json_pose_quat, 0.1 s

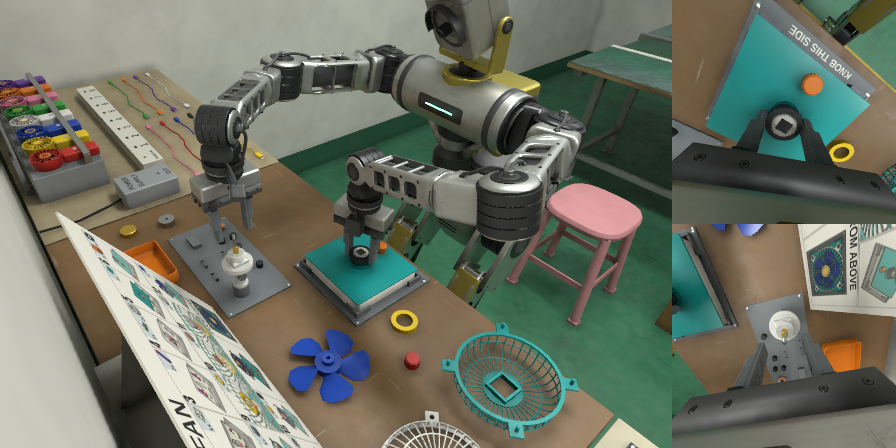R 571 -61 173, -1 0 -100, 100 1 -1, 49. L 340 41 65, 0 0 -100, -36 93 0, 46. Base. Camera 845 585 718, -49 -61 -62, -79 61 2
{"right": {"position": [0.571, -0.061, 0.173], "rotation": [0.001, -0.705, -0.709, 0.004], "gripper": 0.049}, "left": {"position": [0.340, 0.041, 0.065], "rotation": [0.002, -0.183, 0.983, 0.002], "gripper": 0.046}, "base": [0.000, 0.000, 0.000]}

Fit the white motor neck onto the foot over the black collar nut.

{"left": {"rotation": [0.003, 0.038, 0.999, 0.001], "gripper": 0.036}}
